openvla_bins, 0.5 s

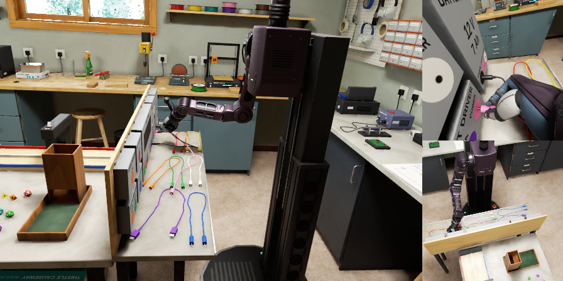R -246 -52 1498, -76 64 13, 15 -2 99, 1, tips 7 25 106, 15 41 105, 6 37 56, -8 35 50, -18 34 45. Base. Camera 611, 6 -93 -38

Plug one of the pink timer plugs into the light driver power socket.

126 128 128 128 128 128 0 128 132 127 128 125 127 128 128 127 128 128 127 128 129 127 128 128 128
